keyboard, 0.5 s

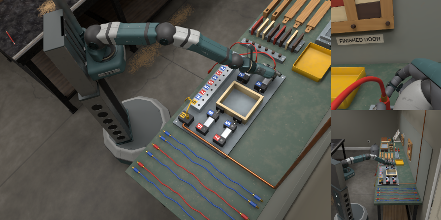R 361 1201 832, 62 67 42, 62 -8 -78, 5, tips 21 31 107, 19 59 108, 7 45 63. Base. Camera 2100, -14 87 48, 99 16 0

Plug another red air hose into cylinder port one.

> a1 r9 w1 z4 thumb -3 1 0 index -1 4 0 middle 0 -1 10
